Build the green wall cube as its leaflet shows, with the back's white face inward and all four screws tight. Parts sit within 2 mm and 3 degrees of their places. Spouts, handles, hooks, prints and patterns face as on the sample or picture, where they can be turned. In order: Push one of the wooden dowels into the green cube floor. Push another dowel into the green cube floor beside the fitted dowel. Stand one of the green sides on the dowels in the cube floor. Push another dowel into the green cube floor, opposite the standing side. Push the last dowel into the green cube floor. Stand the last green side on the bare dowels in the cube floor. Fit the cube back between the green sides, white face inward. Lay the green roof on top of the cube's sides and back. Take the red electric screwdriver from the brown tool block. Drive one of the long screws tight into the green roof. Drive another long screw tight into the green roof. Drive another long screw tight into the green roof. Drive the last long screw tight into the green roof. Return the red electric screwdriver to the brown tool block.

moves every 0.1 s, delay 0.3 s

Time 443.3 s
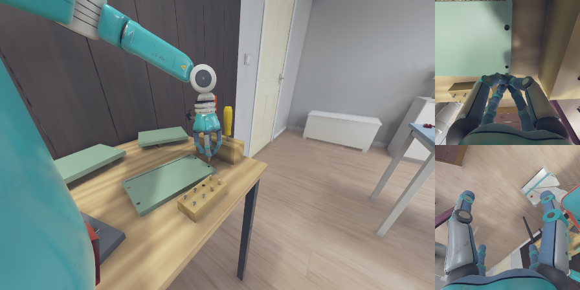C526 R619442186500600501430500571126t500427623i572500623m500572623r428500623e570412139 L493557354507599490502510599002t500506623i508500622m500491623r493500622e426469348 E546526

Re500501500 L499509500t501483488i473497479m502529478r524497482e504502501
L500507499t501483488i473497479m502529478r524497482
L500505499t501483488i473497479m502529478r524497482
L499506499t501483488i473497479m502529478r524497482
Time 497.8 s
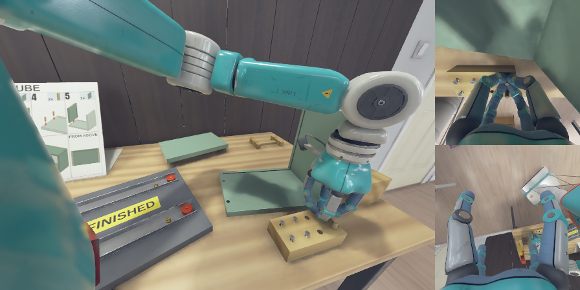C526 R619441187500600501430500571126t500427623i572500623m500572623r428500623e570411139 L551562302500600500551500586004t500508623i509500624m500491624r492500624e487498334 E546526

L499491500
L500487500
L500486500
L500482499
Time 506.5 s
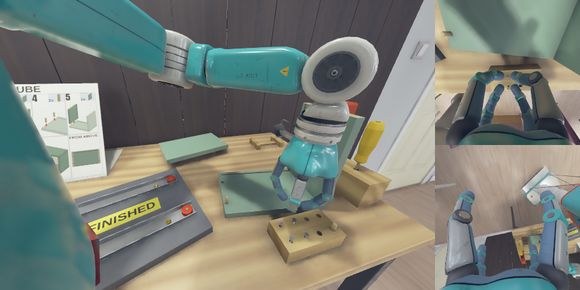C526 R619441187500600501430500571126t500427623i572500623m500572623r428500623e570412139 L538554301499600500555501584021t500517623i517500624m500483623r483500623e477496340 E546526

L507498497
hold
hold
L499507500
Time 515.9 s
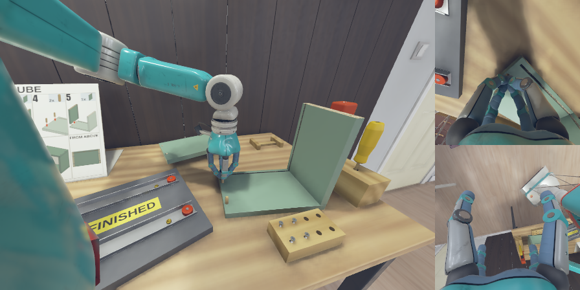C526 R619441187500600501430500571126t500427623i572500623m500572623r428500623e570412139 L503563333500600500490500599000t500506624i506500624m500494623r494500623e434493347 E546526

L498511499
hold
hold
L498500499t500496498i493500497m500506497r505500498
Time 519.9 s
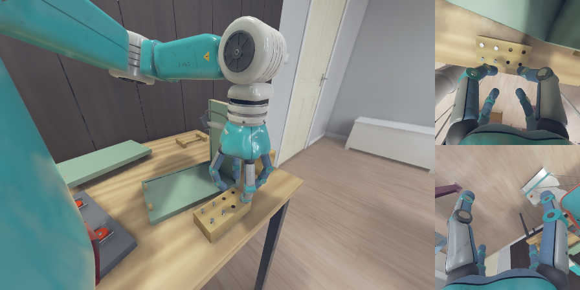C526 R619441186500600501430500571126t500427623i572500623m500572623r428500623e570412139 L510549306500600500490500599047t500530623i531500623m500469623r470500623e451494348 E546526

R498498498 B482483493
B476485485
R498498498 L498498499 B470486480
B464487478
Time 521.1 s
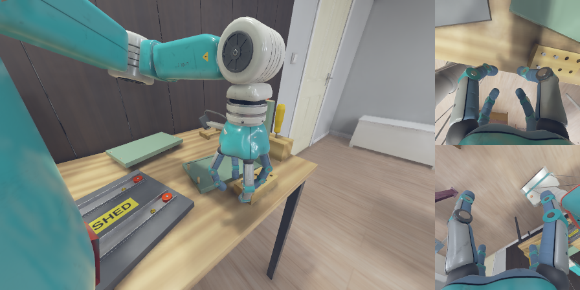C526 R619442186500600501430500571126t500427623i572500623m500572623r428500623e570412139 L510549306500600500490500599047t500530623i531500623m500469623r470500623e450494347 E546526

B427496477
R499498499 B426498477
B425499478
B425499481
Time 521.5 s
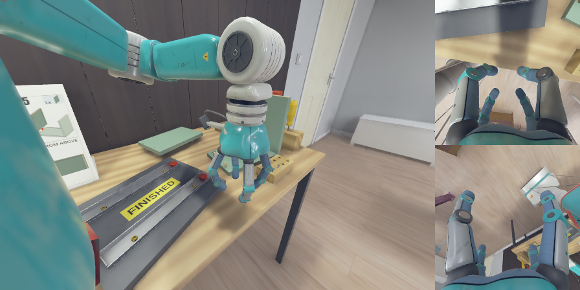C526 R619442186500600501430500571126t500427623i572500623m500572623r428500623e570412139 L510549306500600500490500599047t500530623i531500623m500469623r470500623e450494347 E546526

R498498499 B426499484
R499499500 B428500484
B429501484
B431501486
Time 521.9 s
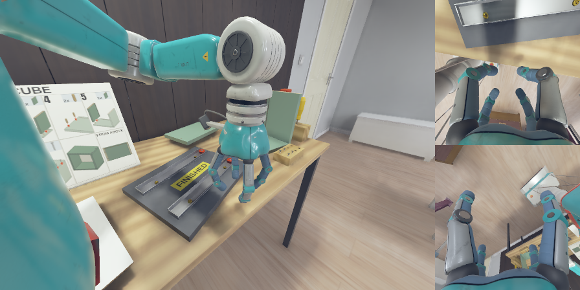C526 R619441186500600501430500571126t500427623i572500623m500572623r428500623e570412139 L510549306500600500490500599047t500530623i531500623m500469623r470500623e450494347 E546526

R498498498 B434502489
B438502489
B441502491
B446502492
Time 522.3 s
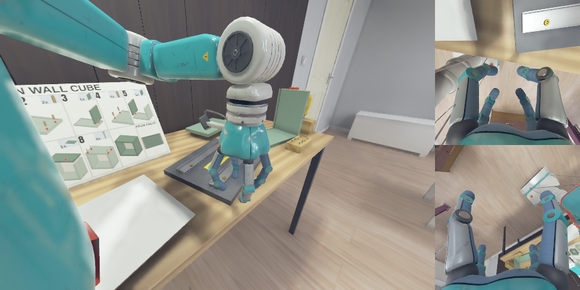C526 R619442187500600501430500571126t500427623i572500623m500572623r428500623e570412139 L510549306500600500490500599047t500530623i531500623m500469623r470500623e450494347 E546526

B451502493
B456502495
B462502496
B469502497
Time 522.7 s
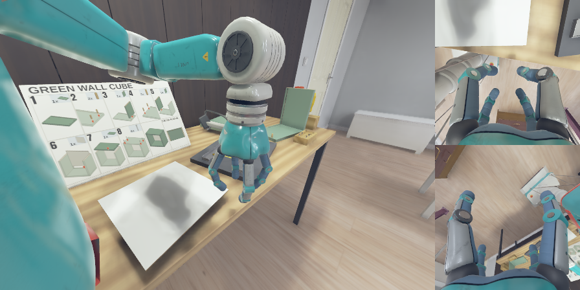C526 R619441187500600501430500571126t500427623i572500623m500572623r428500623e570412139 L510549306500600500490500599047t500530623i531500623m500469623r470500623e450494348 E546526

B474502498
B481502499
B488502500
B494502501
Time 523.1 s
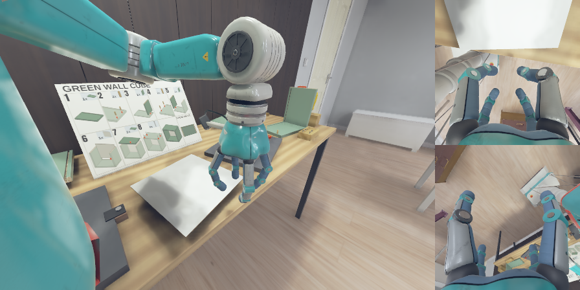C526 R619441187500600501430500571126t500427623i572500623m500572623r428500623e570412139 L510549306500600500490500599047t500530623i531500623m500469623r470500623e450494348 E546526

B498502507
B500502519
R499499500 L499498500 B501502536
B501502550
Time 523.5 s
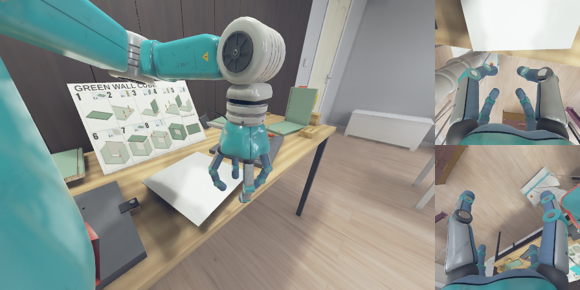C526 R619441187500600501430500571126t500427623i572500623m500572623r428500623e570412139 L510549306500600500490500599047t500530623i531500623m500469623r470500623e450494348 E546526

R500499502 L499499501 B500504560
B500504569
L499499500 B500506573
B500508573
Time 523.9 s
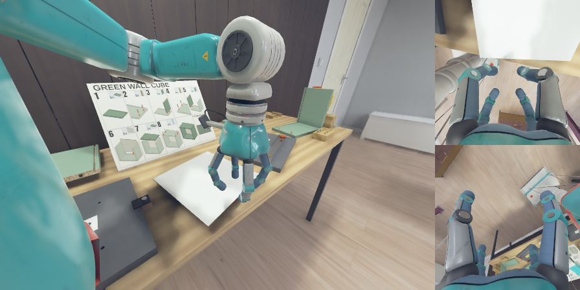C526 R619441187500600501430500571126t500427623i572500623m500572623r428500623e570412139 L510548306500600500490500599047t500530623i531500623m500469623r470500623e450494348 E546526

B500510571
B501511566
B501513556
B502515543
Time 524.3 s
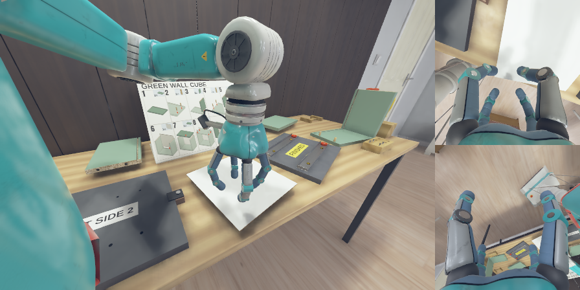C526 R619442187500600501430500571126t500427623i572500623m500572623r428500623e572412142 L509549307500600500490500599047t500530623i531500623m500469623r470500623e446494347 E546526

B502516531
B503517515
R499499499 L501499499
R498498497
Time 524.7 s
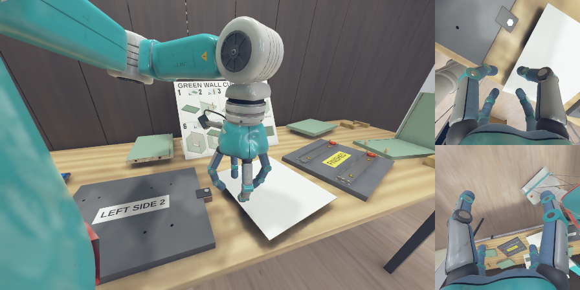C526 R619442187500600501430500571126t500427623i572500623m500572623r428500623e570412140 L509549307500600500490500599047t500530623i531500623m500469623r470500623e450494348 E546526

hold
hold
hold
L497490516504506499500 B500500500
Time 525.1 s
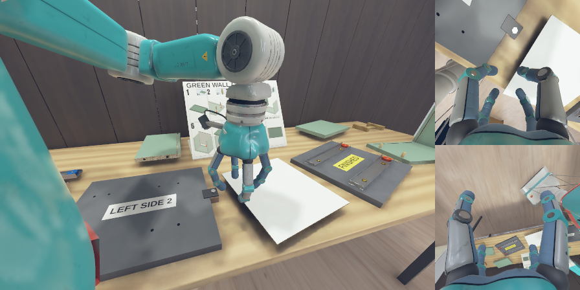C526 R619441187500600501430500571126t500427623i572500623m500572623r428500623e570412139 L510549306500600500490500599047t500530623i531500623m500469623r470500623e450494348 E546526

L494480532508513498500
L491476539511516497500
L491478539511516497500
L490480539510515498500
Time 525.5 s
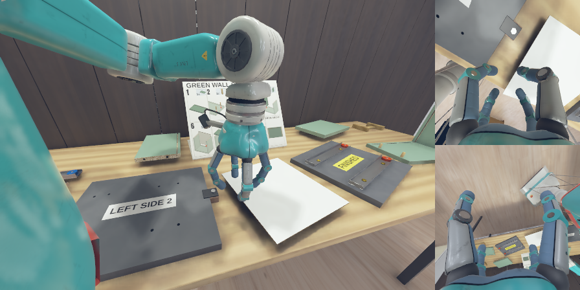C526 R619441187500600501430500571126t500427623i572500623m500572623r428500623e569412139 L509547309500600502493498600047t500530623i531500623m500469623r470500623e448492348 E546526

L486481539510515498500
L483483538510515498500
L481486538510515497500
L479487538510516497500
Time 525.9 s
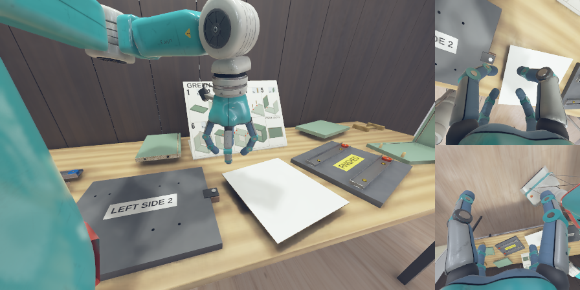C526 R619441187500600501430500571126t500427623i572500623m500572623r428500623e570412139 L506538326506598517516483597047t500530623i531500623m500469623r470500623e437481349 E546526

L477488537511516498500
L474490536511515498500
L473492536510515497500
L471494535510516497500
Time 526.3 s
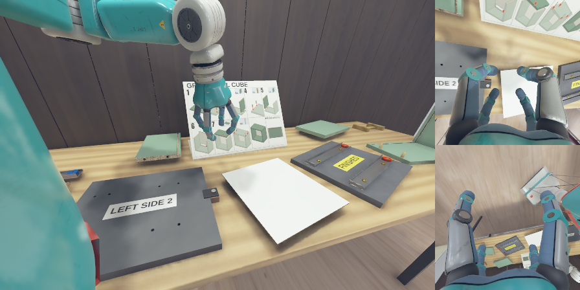C526 R619441187500600501430500571126t500427623i572500623m500572623r428500623e570412139 L498532343515594529536467587047t500530623i531500623m500469623r470500623e420472346 E546526

L470495534510516497500
L469497533511515497500
L468498531511515497500
L468500529510516498500
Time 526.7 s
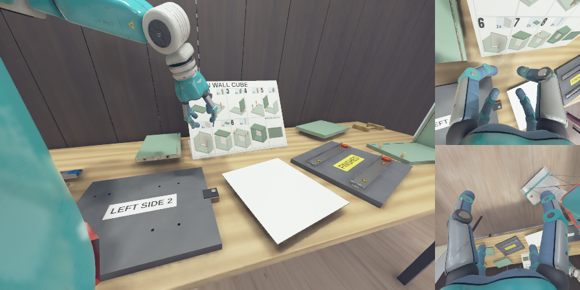C526 R619441187500600501430500571126t500427623i572500623m500572623r428500623e570412139 L487529359527588539553453571047t500530623i531500623m500469623r470500623e403462337 E546526

L468502528510516498500
L466504526510515497500
L467504523510515497500
L476503515507511498500
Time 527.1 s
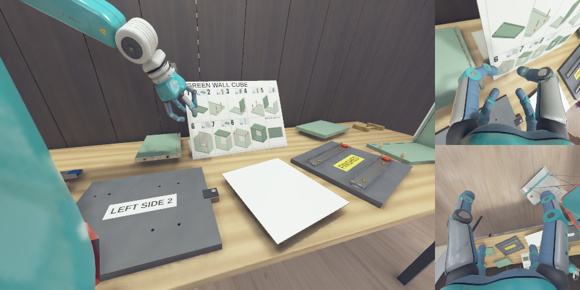C526 R619441187500600501430500571126t500427623i572500623m500572623r428500623e570412139 L474528373539581544565442549047t500530623i531500623m500469623r470500623e393451326 E546526

L486501508504506499500
L491500506503504499500
L491500506503504499500
L491501505503504499500e508492503
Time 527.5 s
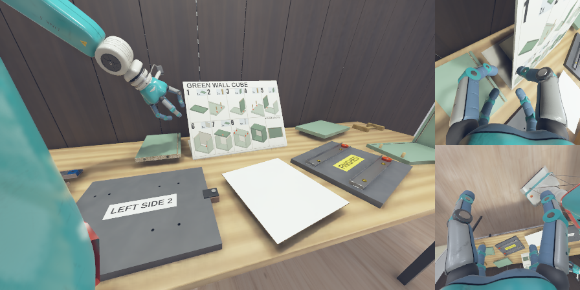C526 R619441187500600501430500571126t500427623i572500623m500572623r428500623e570412139 L461530382551573545571434527047t500530623i531500623m500469623r470500623e391446321 E546526

L492501506503504499500e511491504
L492501505503504500500e510493504
L489502506503505500500e508496504
L480506509506509498500e504502505
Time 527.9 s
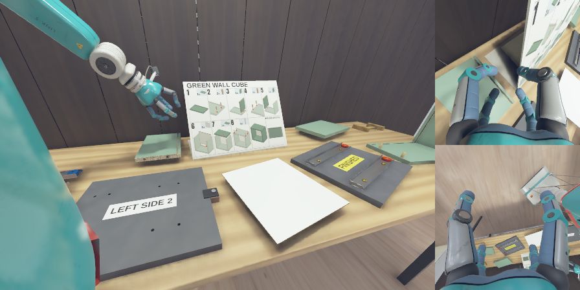C526 R619441187500600501430500571126t500427623i572500623m500572623r428500623e570412139 L457531385554570546571432520047t500530623i531500623m500469623r470500623e392444321 E546526

L471510512509513498500e499511506
L467513511510515498500
L467515509510516497500
L468516506510516497500
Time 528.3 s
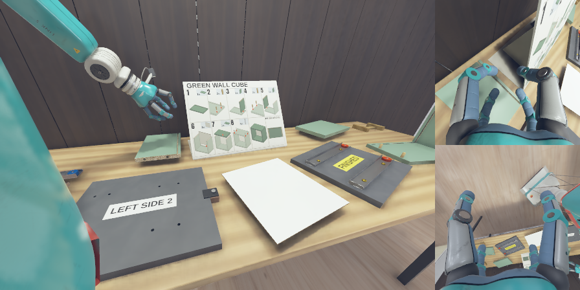C526 R619441187500600501430500571126t500427623i572500623m500572623r428500623e570412139 L452533388560567545571430509047t500530623i531500623m500469623r470500623e396442323 E546526

L469517503510515498500
L471518499510515498500
L473519496510515497500
L474521492511516497500
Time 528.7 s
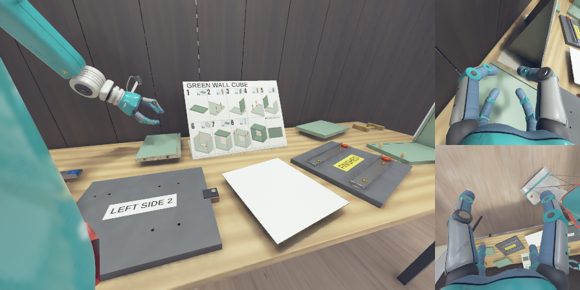C526 R619441187500600501430500571126t500427623i572500623m500572623r428500623e570412139 L439539392572558539568429482047t500530623i531500623m500469623r470500623e392452325 E546526

L475523489511516498500
L476523487510515498500
L479521488509513498500
L488513492505508498500
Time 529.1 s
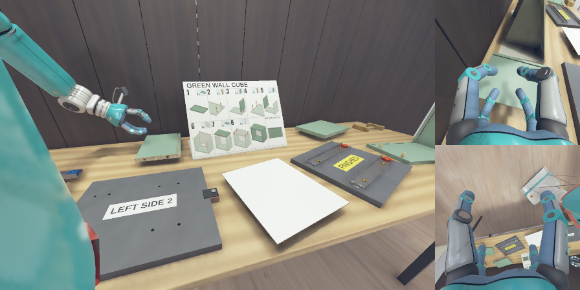C526 R619441187500600501430500571126t500427623i572500623m500572623r428500623e570412139 L427548390582549530558431456047t500530623i531500623m500469623r470500623e387467326 E546526

L497503497502503499500
hold
hold
hold
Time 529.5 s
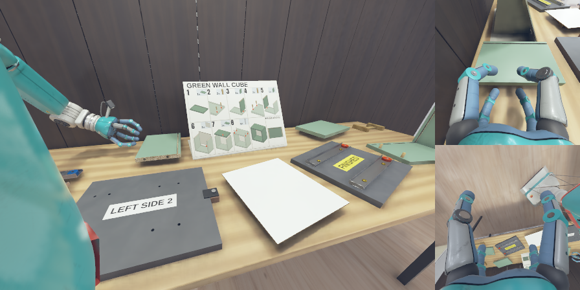C526 R619441187500600501430500571126t500427623i572500623m500572623r428500623e570412139 L418556385588544520546436439047t500530623i531500623m500469623r470500623e386481325 E546526

hold
hold
hold
L504509500
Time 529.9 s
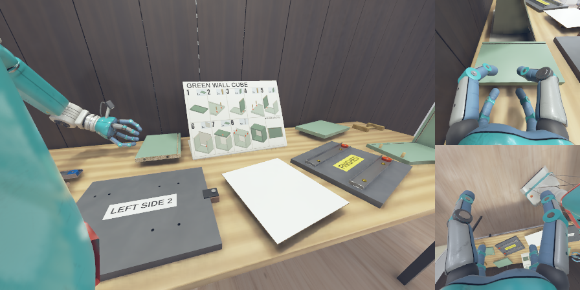C526 R619441187500600501430500571126t500427623i572500623m500572623r428500623e570412139 L418556385588544520546436438047t500530623i531500623m500469623r470500623e385481325 E546526

L508519499
L512522499
L513517500
L516510501e507506506
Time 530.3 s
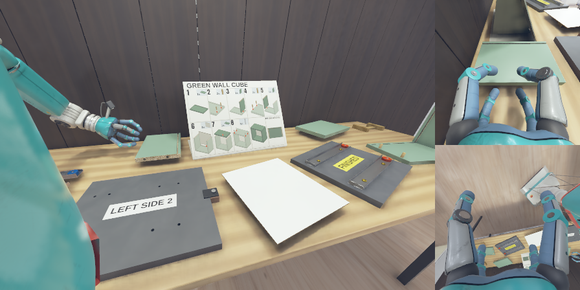C526 R619441187500600501430500571126t500427623i572500623m500572623r428500623e570412139 L419556385588544520546437438047t500530623i531500623m500469623r470500623e386483325 E546526

L516503502
L511499502
hold
hold
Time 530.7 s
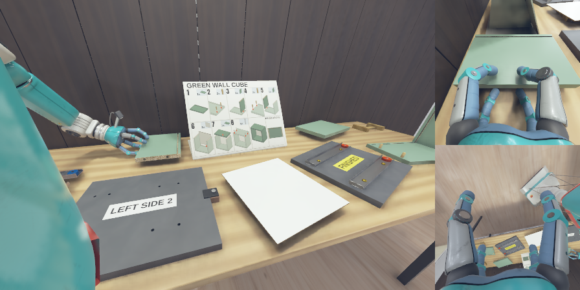C526 R619441187500600501430500571126t500427623i572500623m500572623r428500623e570412139 L424565385588544520546436438047t500530623i531500623m500469623r470500623e388489326 E546526

L500499500
Lt500496500i496500500m500505500r504500500
Li495500500r505500500
Lt500496500i495500500m500506500r505500500
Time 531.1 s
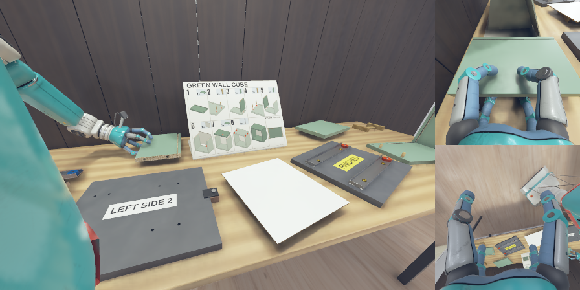C526 R619441187500600501430500571126t500427623i572500623m500572623r428500623e570412139 L428565386588544520546436438047t500530623i531500623m500469623r470500623e388488327 E546526

Lt500496500i495500500m500506500r505500500
Lt500496500i495500500m500506500r505500500
Lt500496500i495500500m500506500r505500500
Lt500496500i495500500m500506500r505500500
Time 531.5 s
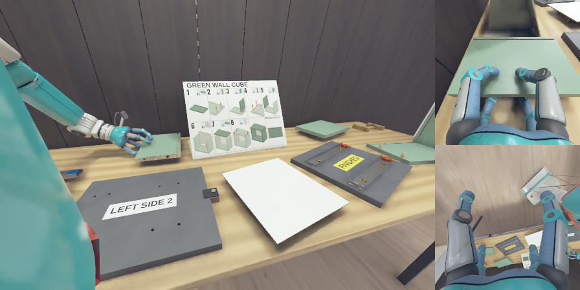C526 R619441187500600501430500571126t500427623i572500623m500572623r428500623e570412139 L428565386588544520546436438039t500526623i526500623m500474623r474500623e388488327 E546526

Lt500495500i499500500m500501499r506500500
Lt500499500i498500499m500503499r502500499
Lt500491495i483500492m500518491r516500492
Lt500481489i470500482m500531481r528500482
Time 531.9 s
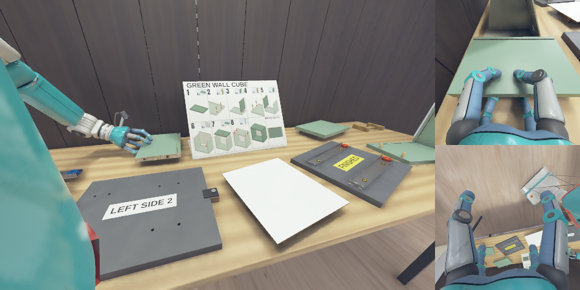C526 R619441187500600501430500571126t500427623i572500623m500572623r428500623e570412139 L428565386588544520546436438030t500522623i522500623m500478624r478500624e388488327 E546526

Lt500476485i463500474m500537473r536500474
Li463500474r534500475
Lm500535474r533500476
Li464500475m500534475
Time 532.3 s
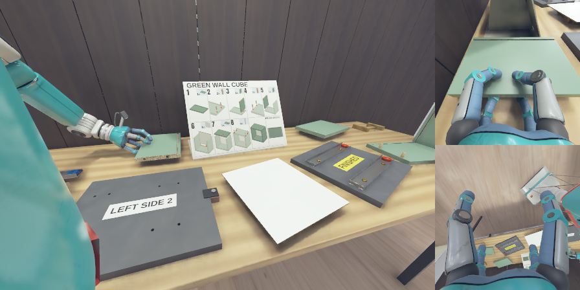C526 R619441187500600501430500571126t500427623i572500623m500572623r428500623e570412139 L428565386588543520546436438025t500519622i522500623m500481623r481500623e388488327 E546526

hold
hold
L500494500
L502487500
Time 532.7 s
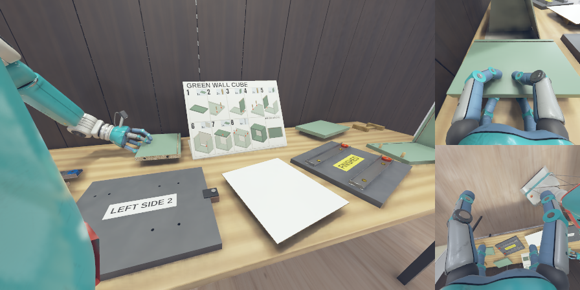C526 R619441187500600501430500571126t500427623i572500623m500572623r428500623e570412139 L428565386588542521545436438023t500519622i521500623m500482623r482500622e388488327 E546526

L505481501i464500474m501534475
L508477501
L506470501t500479487m501532477r530500479
L502465501m501531479
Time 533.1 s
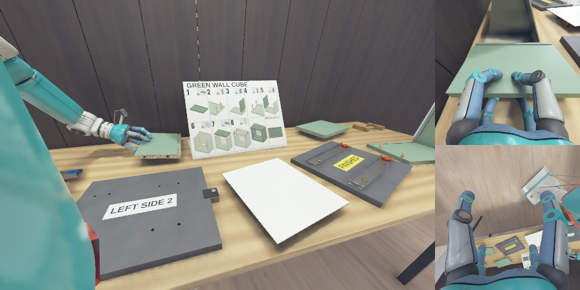C526 R619441187500600501430500571126t500427623i572500623m500572623r428500623e570412139 L429562386588542521545436438021t500517621i520500623m500483622r483500622e388485327 E546526

L500462500
L500465500m501530479r529500481
L500477500m501530479
Lt500479486m501530479
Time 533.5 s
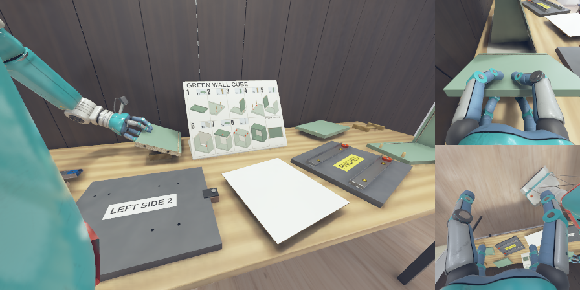C526 R619441187500600501430500571126t500427623i572500623m500572623r428500623e570412139 L431551387587544520546437438019t500517621i518500622m500484621r484500620e388473327 E546526

Lm502530479
Lm502530479
L501496498m502530479
L503486490i466500474m502530479r528500481
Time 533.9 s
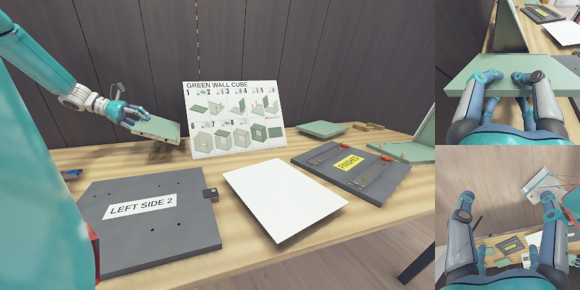C526 R619441187500600501430500571126t500427623i572500623m500572623r428500623e570412139 L431542387587544520546437438019t500517621i518500622m500484621r484500621e389465326 E546526

L504477481m502530480
L506474473m502530480
L507478470m502530480
L504487480m502530480
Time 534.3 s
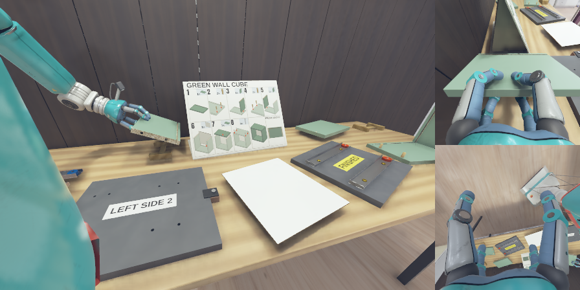C526 R619441187500600501430500571126t500427623i572500623m500572623r428500623e570412139 L431541386587544520546437438020t500517621i518500622m500484621r484500621e389462326 E546526

Lm502530480
L499499499i466500473m502530480r528501482
Lm502530480
Lt501478486m503530480r528501482
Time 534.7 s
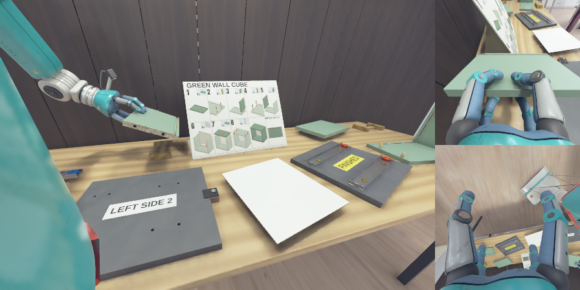C526 R619441187500600501430500571126t500427623i572500623m500572623r428500623e570412139 L434532375587544520547437438019t500517621i518500622m500484621r484500621e393448324 E546526

Lm503530480r528501482 B500500502
Li466501473m503530480r528501482 B500500506
Li466501473m503530481 B500500511
Lm503529480r528501482 B500500517
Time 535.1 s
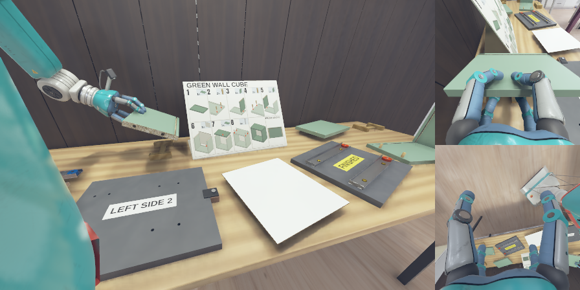C526 R619441187500600501430500571126t500427623i572500623m500572623r428500623e570412139 L434532375587544520546437438019t500517621i518500622m500484621r484500621e393448324 E546526

Li465501472m503529480r528501482 B500501522
Li465501472m503529480r528501482 B500501525
R500499500 L499498499i465501472m503529481r527501483 B500502529
Lm503529481r527501483 B500502533
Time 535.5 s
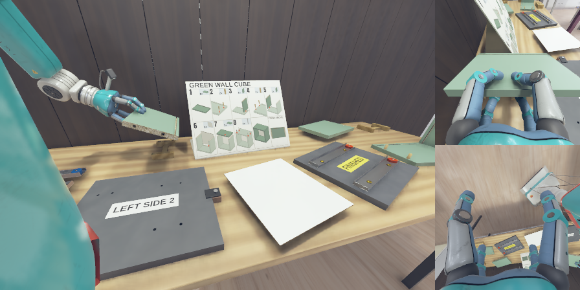C526 R619441187500600501430500571126t500427623i572500623m500572623r428500623e570412139 L434532375587544520546437438019t500517621i518500622m500484621r484500621e393448324 E546526

R500499500 Lt501478485i465501472m503529481r527501483 B500503537
L500498500500500499500t501478485i465501472m503529481r527501483 B500504540
R500499501 L499498500t501478485i465501472m503529481r527501483 B500504545
Lt501478485i465501472m503529481r527501483 B500505548
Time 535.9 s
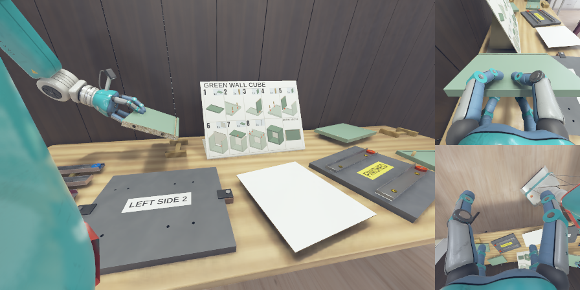C526 R619441187500600501430500571126t500427623i572500623m500572623r428500623e571412140 L434532374587544520546437438019t500517621i518500622m500484621r484500621e392448323 E546526

Lt501478485i465501471m503529481r527501483 B500506552
Lt501478485i465501471m503529481r527501483 B500507556
Lt501478485i465501471m504529481r527501483 B500508559
Lt501478485i465501472m504529482r527501484 B501509562
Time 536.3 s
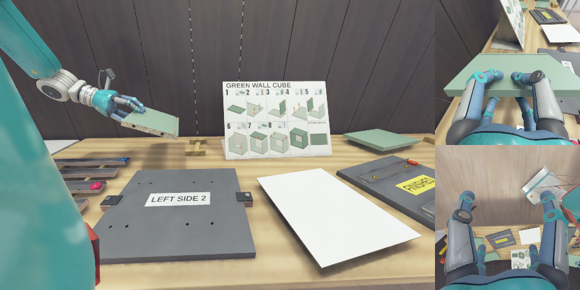C526 R619441187500600501430500571126t500427623i572500623m500572623r428500623e570411140 L433532374588544520546436438019t500517621i518500622m500484621r484500621e393448324 E546526

R500499500 Lt501478485i465501472m504529482r526501484 B501510564
Lt501478485i465501471m504529482r526501484 B500511566
Lt501478485i465501470m504529481r526501484 B499512568
L499498499t501478485i465501470m504529481r526501484 B500513572
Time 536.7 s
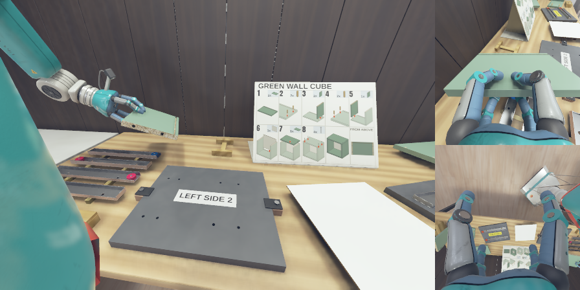C526 R619441187500600501430500571126t500427623i572500623m500572623r428500623e570412140 L433532375588544520546436438019t500517621i518500622m500484621r484500621e393448324 E546526

R500499500 Lt501478485i465501471m504529481r526501484 B500515574
Lt501478485i465501471m504529482r526501484 B499516573
Lt501478485i465501471m504529482r526501485 B499517573
Lt501478485i465501471m504529482r526501485 B499519577
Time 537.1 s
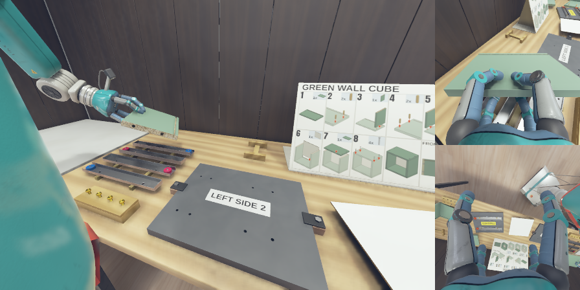C526 R619441187500600501430500571126t500427623i572500623m500572623r428500623e572412142 L433532375588544520546437438019t500517621i518500622m500484621r484500621e390448321 E546526

L499499500t501478485i465501470m504529482r526502485 B499521577
Lt501478485i465501470m504529482r526502485 B498522577
Lt501478485i465501470m504528482r526502484 B497523581
R500499499 Lt501478485i465501470m504528482r526502484 B497526581
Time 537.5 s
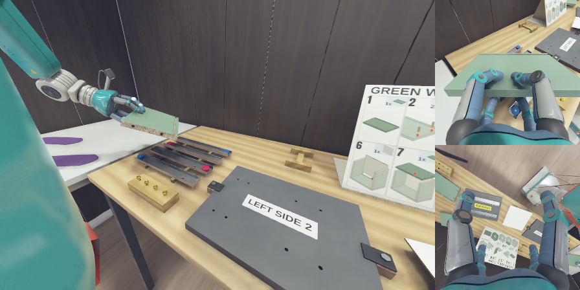C526 R619441187500600501430500571126t500427623i572500623m500572623r428500623e570412140 L433532374588544520546437438019t500517621i518500622m500484621r484500621e393448324 E546526

Lt501478485i465501470m504528482r526502484 B497528584
Lt501478485i465501470m504528482r526502485 B498529586
Lt501477485i465501470m504528482r526502485 B498531586
L499498499t501477485i464501470m504528482r526502485 B499534585
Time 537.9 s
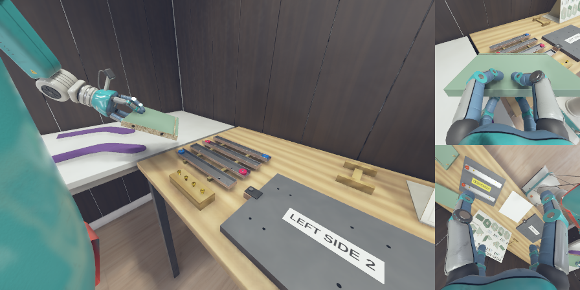C526 R619441187500600501430500571126t500427623i572500623m500572623r428500623e570411140 L433532375588544520546437438019t500517621i518500622m500484621r484500621e393448324 E546526

Lt501478484i464501469m504528482r526502484 B500536584
Lt501478484i465501469m504528482r526502484 B502537589
Lt501478484i465501470m504528482r526502484 B504539590
R500499500 Lt501478485i465501470m504528482r526502484 B507541585
